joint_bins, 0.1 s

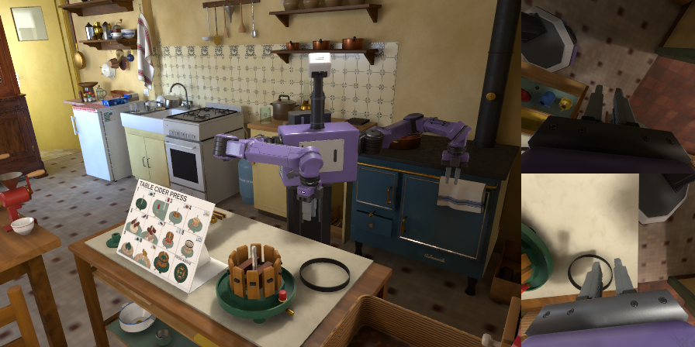R joints 113 40 75 105 -39 -105 46, 474 -132 176, -1 0 -100, -75 66 1, 24. L joints 76 122 113 122 -38 -118 11, 280 521 180, 0 0 -100, 51 86 0, 22. Torso joints 664. Base. Camera 1656 -404 794, -93 8 -35, 10 99 -4

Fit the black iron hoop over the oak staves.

115 119 131 115 118 131 105 66 128 128 128 128 128 128 128 59 128 128 128 128
